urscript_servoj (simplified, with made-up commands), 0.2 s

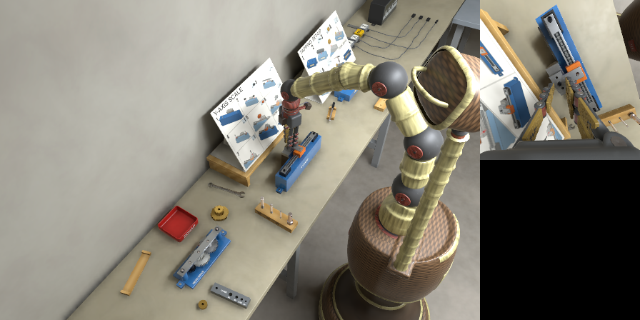R joints 11 4 28 95 0 52 -71, 551 -103 143, 1 0 -100, -86 51 -1, 25. Torso joints 166. Base. Camera 13 1050 1472, 38 -54 -75, -86 -51 -7
servoj([0.1979, 0.0640, 0.4950, 1.6559, 0.0009, 0.9127, -1.2309])
rq_move(206)
set_torso([0.166])
set_base([0.000, 0.000, 0.0000])

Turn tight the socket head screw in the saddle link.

servoj([0.1932, 0.0560, 0.4976, 1.6645, -0.0075, 0.9069, -1.7697])
set_base([0.000, 0.000, 0.0001])
